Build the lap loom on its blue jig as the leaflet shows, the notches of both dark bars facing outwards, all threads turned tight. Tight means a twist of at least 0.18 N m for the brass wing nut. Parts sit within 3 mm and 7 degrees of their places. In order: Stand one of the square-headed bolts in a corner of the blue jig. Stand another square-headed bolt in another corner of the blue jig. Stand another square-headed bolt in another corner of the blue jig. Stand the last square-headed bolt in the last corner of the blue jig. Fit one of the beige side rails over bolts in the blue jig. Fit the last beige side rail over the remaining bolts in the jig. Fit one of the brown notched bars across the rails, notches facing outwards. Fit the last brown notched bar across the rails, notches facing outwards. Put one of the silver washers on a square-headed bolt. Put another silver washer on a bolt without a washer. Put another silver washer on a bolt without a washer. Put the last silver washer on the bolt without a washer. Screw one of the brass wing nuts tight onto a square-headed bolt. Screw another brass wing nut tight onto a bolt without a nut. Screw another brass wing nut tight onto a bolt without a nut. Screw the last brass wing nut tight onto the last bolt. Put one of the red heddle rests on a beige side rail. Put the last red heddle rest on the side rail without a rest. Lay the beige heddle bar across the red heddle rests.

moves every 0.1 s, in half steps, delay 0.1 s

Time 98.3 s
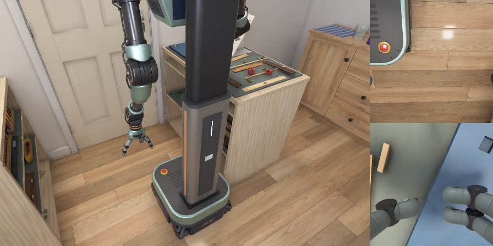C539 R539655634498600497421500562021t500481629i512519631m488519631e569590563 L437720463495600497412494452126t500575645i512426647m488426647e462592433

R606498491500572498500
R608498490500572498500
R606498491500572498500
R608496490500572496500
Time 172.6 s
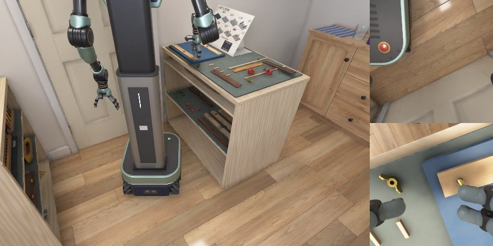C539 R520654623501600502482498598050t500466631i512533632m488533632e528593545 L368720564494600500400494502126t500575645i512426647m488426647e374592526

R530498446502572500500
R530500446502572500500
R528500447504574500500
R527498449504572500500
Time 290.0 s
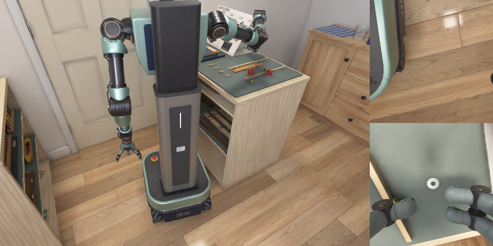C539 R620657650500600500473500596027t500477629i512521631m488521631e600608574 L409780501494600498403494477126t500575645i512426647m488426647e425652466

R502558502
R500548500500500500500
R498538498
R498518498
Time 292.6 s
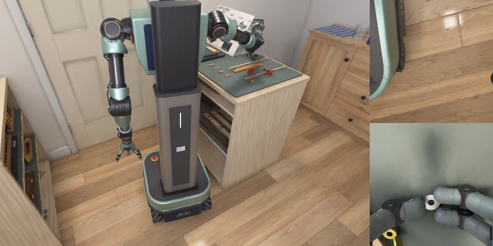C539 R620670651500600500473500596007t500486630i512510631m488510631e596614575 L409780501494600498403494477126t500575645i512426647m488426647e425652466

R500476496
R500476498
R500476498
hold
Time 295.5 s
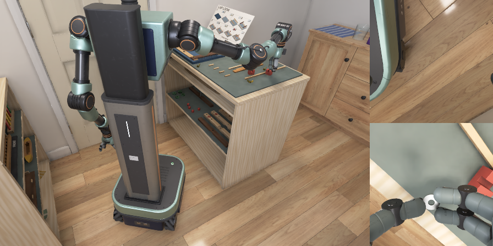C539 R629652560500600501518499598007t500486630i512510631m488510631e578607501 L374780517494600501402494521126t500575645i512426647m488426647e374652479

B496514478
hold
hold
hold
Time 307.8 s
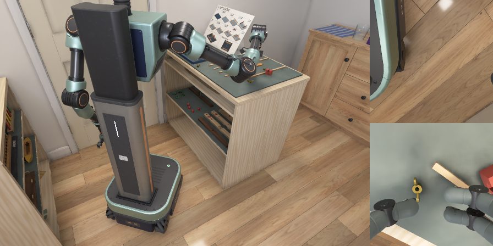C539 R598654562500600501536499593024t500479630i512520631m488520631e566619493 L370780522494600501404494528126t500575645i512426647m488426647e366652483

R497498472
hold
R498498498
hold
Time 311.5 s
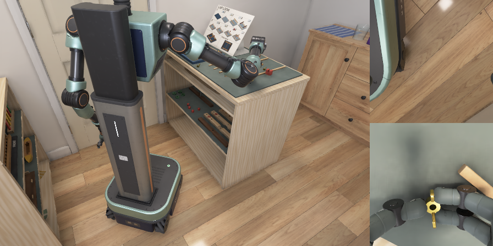C539 R597667557500600500532500595005t500487628i512509630m488510630e566619484 L370780522494600501404494528126t500575645i512426647m488426647e366652483

R498482500
Ri500495498
Rt500505497
hold
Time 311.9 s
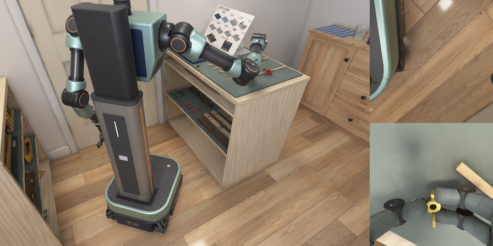C539 R598664557500600500532500595004t500488629i512509630m488509630e567617484 L370780522494600501404494528126t500575645i512426647m488426647e366652483

R498494498
R498470500
R498444504500496500500
R499436526504476500500
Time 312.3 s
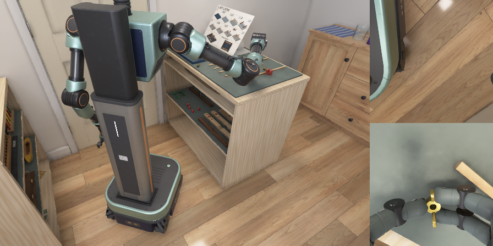C539 R597662557500600500532500595004t500488629i512509630m488510630e568616484 L370780522494600501404494528126t500575645i512426647m488426647e366652483

R497444551508454501500
R492468571508440501500
R482486580508432501500
R469498588508428501500
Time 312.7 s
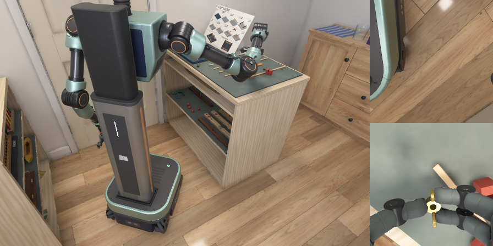C539 R597652566499600504506496600004t500488629i512509630m488510630e566618495 L370780522494600501404494528126t500575645i512426647m488426647e366652483

R461498585506430499500
R449498588506428497500
R441496587504428498500
R437496585504430498500
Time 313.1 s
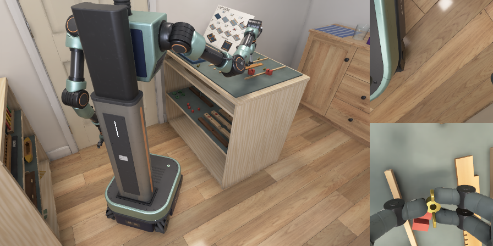C539 R590652584495600507457491590004t500488629i512509630m488510630e557623515 L370780522494600501404494528126t500575645i512426647m488426647e366652483

R431496584502430498500
R426498580502428496500
R422498579502428496500
R420498575501428494500
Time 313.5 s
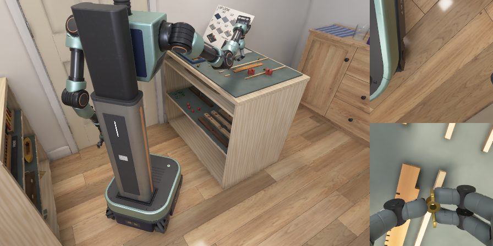C539 R577652602493600506419491558004t500488629i512509630m488510630e546622533 L370780522494600501404494528126t500575645i512426647m488426647e366652483

R417498571501430494500
R415498567501430494500
R412496564499430494500
R411496556499428492500
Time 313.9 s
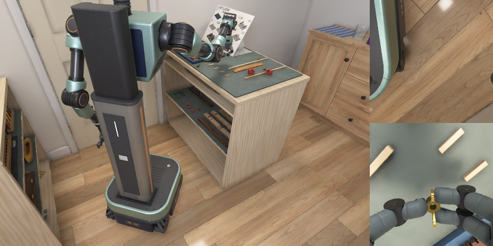C539 R560652617495600503401494511004t500488629i512509630m488510630e533619546 L370780522494600501404494528126t500575645i512426647m488426647e366652483

R409496548499428492500
R406498538499428494500
R403498533500430496500
R402498523502428498500t500505498m500494497
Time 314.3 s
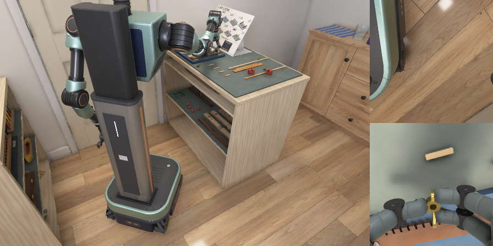C539 R542652628499600500408499462004t500488629i512509630m488510630e519615555 L370780522494600501404494528126t500575645i512426647m488426647e366652483

R403498516502430500500
R405500510500432500500
R409502510500434500500
R430514507500450500500
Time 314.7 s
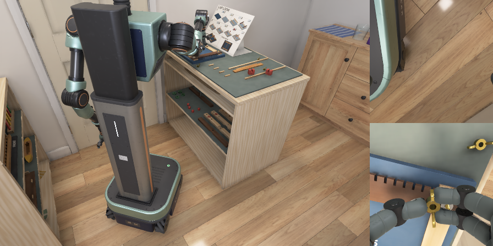C539 R522652632500600500437500422004t500488629i512509630m488509630e507616557 L370780522494600501404494528126t500575645i512426647m488426647e366652483

R454524505500466500500
R478520500500482500500
hold
hold
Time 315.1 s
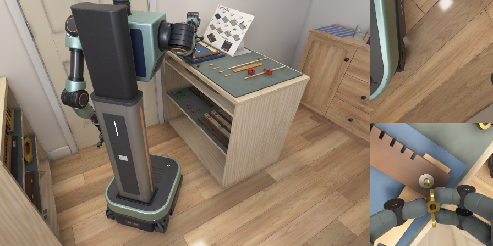C539 R511656634500600500460500408004t500488629i512509630m488509630e500617558 L370780522494600501404494528126t500575645i512426647m488426647e366652483

R500498498
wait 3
R502498498
R504498498
hold
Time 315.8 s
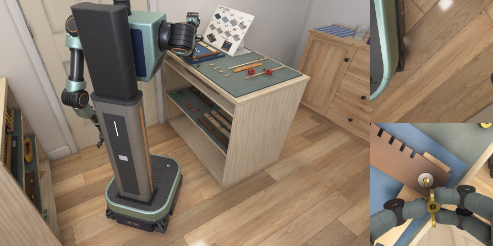C539 R511656634500600500461500408004t500488629i512509630m488509630e500617557 L370780522494600501404494528126t500575645i512426647m488426647e366652483

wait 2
R502498498
R506500497
R512502497
R512504497
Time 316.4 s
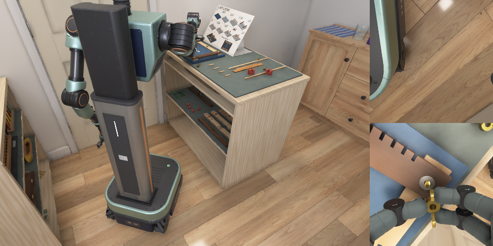C539 R512656634500600500460500408004t500488629i512509630m488509630e501617557 L370780522494600501404494528126t500575645i512426647m488426647e366652483

R512504497
R510502497
R512502497
R512502497
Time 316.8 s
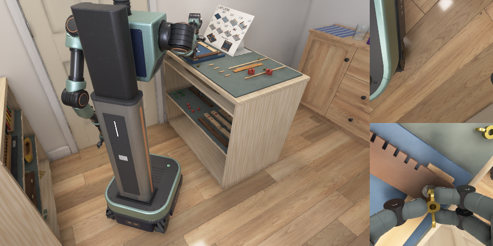C539 R514657634500600500461500408004t500488629i512509630m488509630e502618557 L370780522494600501404494528126t500575645i512426647m488426647e366652483

R510504497
R504502498
R498502498
R496502498
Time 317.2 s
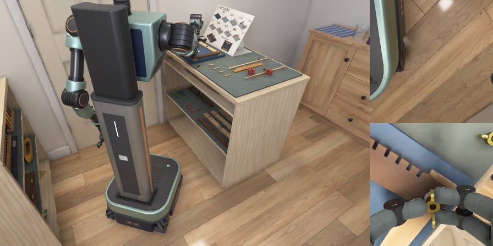C539 R516658633500600500461500408004t500488629i512509630m488509630e503618557 L370780522494600501404494528126t500575645i512426647m488426647e366652483

R496502498
R498502500
hold
R498500498
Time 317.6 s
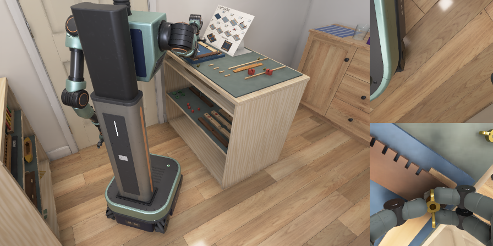C539 R515659634500600500461500408004t500488629i512509630m488509630e503618557 L370780522494600501404494528126t500575645i512426647m488426647e366652483

R498502498
R500504498
hold
R502502498
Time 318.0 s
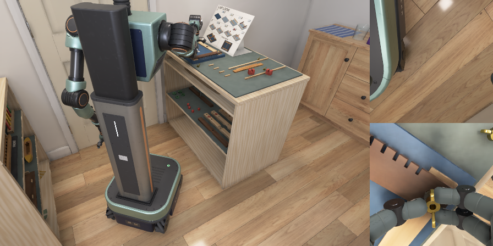C539 R515660634500600500461500408004t500488629i512509630m488509630e503618557 L370780522494600501404494528126t500575645i512426647m488426647e366652483

R502504498
hold
R502502498
hold
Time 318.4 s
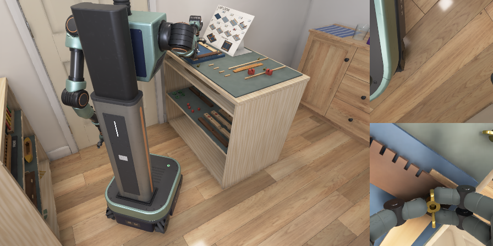C539 R515661634500600500461500408004t500488629i512509630m488509630e503618557 L370780522494600501404494528126t500575645i512426647m488426647e366652483

hold
hold
R500498498500544500500
R500498496500586500500
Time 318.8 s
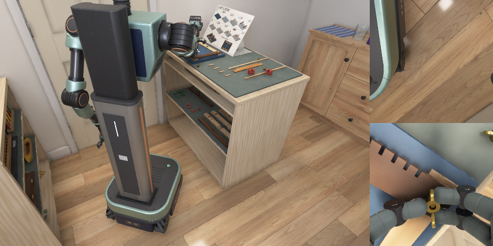C539 R515661634500600500459500409004t500488629i512509630m488509630e503618557 L370780522494600501404494528126t500575645i512426647m488426647e366652483

R500498496500608500500
R500498496500612500500
R500498498500614500500
R500498498500612500500
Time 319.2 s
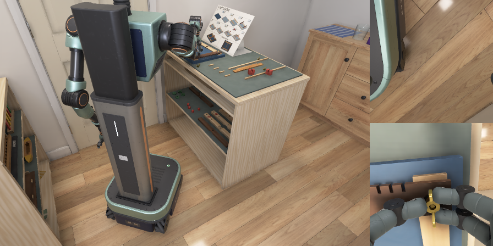C539 R515661634500600500408500462004t500487630i512508630m488509630e503618557 L370780522494600501404494528126t500575645i512426647m488426647e366652483

R500498498500612500500
R500498496500610500500
R500498496500612500500
R500498498500610500500t500505497i500497498m500496498
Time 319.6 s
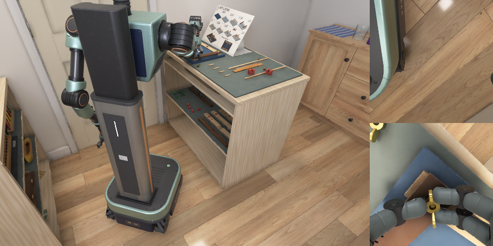C539 R515661633500600500408500538004t500487630i512508630m488509630e503619557 L370780522494600501404494528126t500575645i512426647m488426647e366652483

R500498498500612500500
R498498498500610500500
R498498498500614500500t500504498i500498499
R498498498500610500500
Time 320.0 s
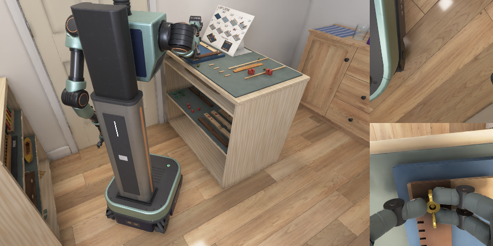C539 R515661633500600500461500592004t500487629i512508630m488510631e503619556 L370780522494600501404494528126t500575645i512426647m488426647e366652483

R500498498500612500500
R500498498500610500500
R500498498500610498500
R500498500500612498500
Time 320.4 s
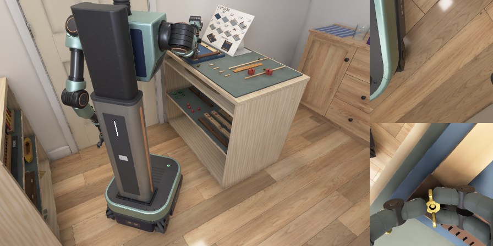C539 R515661633500600500538500593005t500487630i512509630m488510631e503619556 L370780522494600501404494528126t500575645i512426647m488426647e366652483

R500498500500612500500
R500498500502610500500
R500498500502610500500
R500498498500614500500
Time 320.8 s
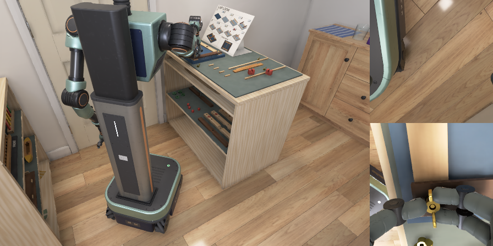C539 R515661634500600500592500539005t500487630i512509630m488510631e503618557 L370780522494600501404494528126t500575645i512426647m488426647e366652483

R500498498500612500500
R500498500500612500500
R500498500500610500500
R502498498500612500500
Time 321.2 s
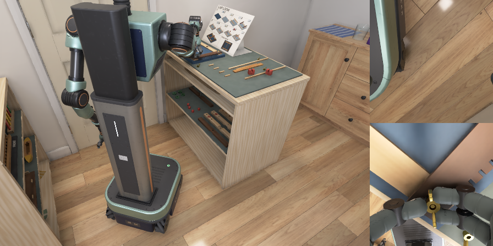C539 R515661634500600500593500463005t500487630i512509630m488510631e503618557 L370780522494600501404494528126t500575645i512426647m488426647e366652483

R502498498500612500500
R502498498500612500500
R502498498500614500500
R502498498500606500500
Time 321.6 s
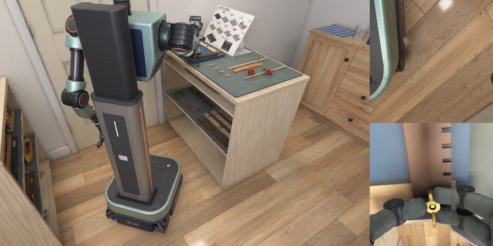C539 R515661634500600500539500408005t500487630i512509630m488510631e503618557 L370780522494600501404494528126t500575645i512426647m488426647e366652483

R500498498500570500500
R500498498
hold
hold
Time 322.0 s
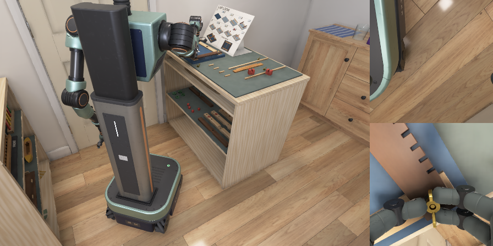C539 R515661634499600500500500400005t500487630i512509630m488510631e503618557 L370780522494600501404494528126t500575645i512426647m488426647e366652483

R500496498500496498500t500502499i500499499m500498499
R500496498502494498500t500499500i500499500m500499500
R500492498502492500500t500498500i500501500m500501500
R500488498500488500500t500497500i500503500m500503500
R502478498500478500500t500497500i500504500m500504500
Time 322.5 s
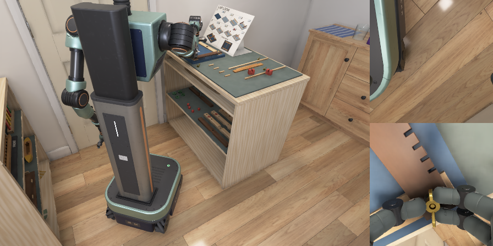C539 R515661634500600500503500400007t500486630i512509631m488510631e503619557 L370780522494600501404494528126t500575645i512426647m488426647e366652483

R502472496500464500500t500493500i500509500m500509500
R502474496500434500500t500495500i500508500
R502482498500406500500
R502490500500386500500
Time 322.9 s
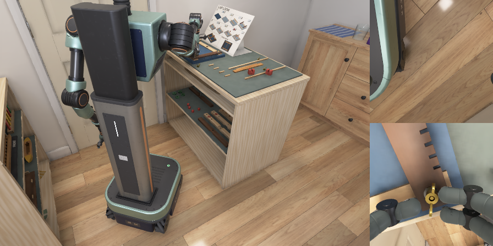C539 R515656634500600500530500405020t500480630i512517631m488517631e503617557 L370780522494600501404494528126t500575645i512426647m488426647e366652483

R500494500500382500500
R500496500500380500500
R498498498500378500500
R500498498500378500500
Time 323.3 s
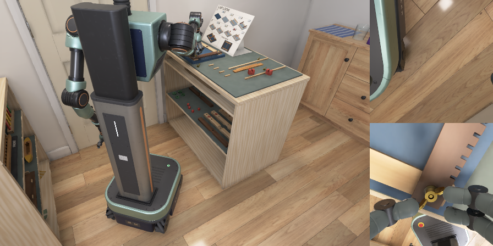C539 R515655634500600500590500456023t500479630i512519631m488520631e503616558 L370780522494600501404494528126t500575645i512426647m488426647e366652483

R498498498500378500500
R500498500500378500500
R498498498500380502500
R500498498500378502500
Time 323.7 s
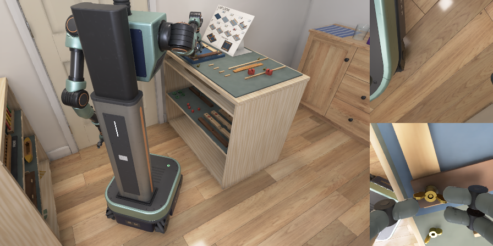C539 R515655634500600500592500539023t500479630i512519631m488520631e503616558 L370780522494600501404494528126t500575645i512426647m488426647e366652483

R500498496500378500500
R500498498500380500500
R498498496500378500500
R498498498500376500500
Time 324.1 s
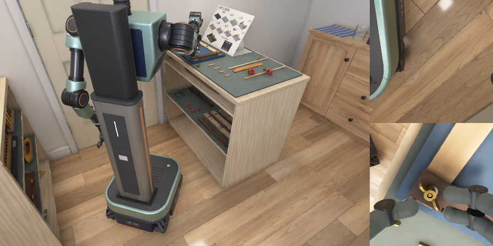C539 R515655634500600500532500595023t500479630i512519631m488520631e503616558 L370780522494600501404494528126t500575645i512426647m488426647e366652483

R498500496500378500500
R500498496500378500500
R500498496500380500500
R500498496500380500500
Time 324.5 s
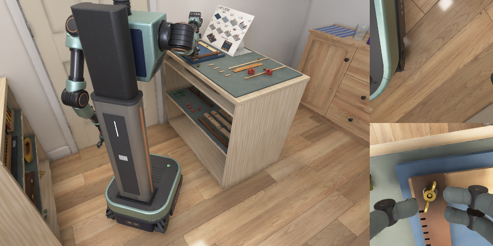C539 R514655634500600499449500586023t500479630i512519631m488520631e503616558 L370780522494600501404494528126t500575645i512426647m488426647e366652483

R502498496500378500500
R502498496500380500500
R502498498500378500500
R502498498500378500500
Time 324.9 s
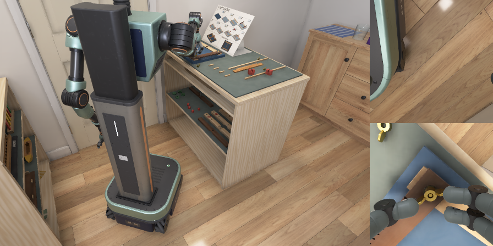C539 R515655633500600500402501519023t500479630i512519631m488520631e503617557 L370780522494600501404494528126t500575645i512426647m488426647e366652483

R502498498500378500500
R502498498500380500500
R502500498500380500500
R502508498500402500500
